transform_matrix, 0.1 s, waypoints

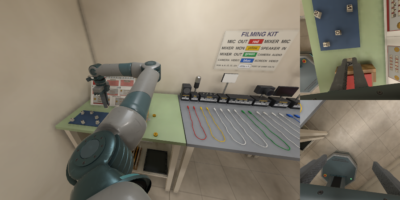R 514 -95 257, 0 0 -100, 0 -100 0, 128. L 130 777 112, 0 2 -100, 58 81 1, 15. Base. Head 60 31. Camera 100 81 527, 43 74 -51, 86 -50 0
right matrix: 1.000 -0.001 -0.002 0.514 -0.001 -1.000 -0.002 -0.095 -0.002 0.002 -1.000 0.257; gripper: 0.128
left matrix: -0.813 0.582 -0.001 0.130 0.582 0.813 0.015 0.777 0.009 0.012 -1.000 0.112; gripper: 0.015
base: 0.000 0.000 0.000
head: 1.045 0.535

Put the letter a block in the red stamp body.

right matrix: 1.000 -0.001 -0.001 0.514 -0.001 -1.000 0.000 -0.095 -0.001 0.000 -1.000 0.257
left matrix: -0.793 0.609 0.002 0.209 0.609 0.793 0.002 0.701 0.000 0.003 -1.000 0.111; gripper: 0.000
head: 1.035 0.539
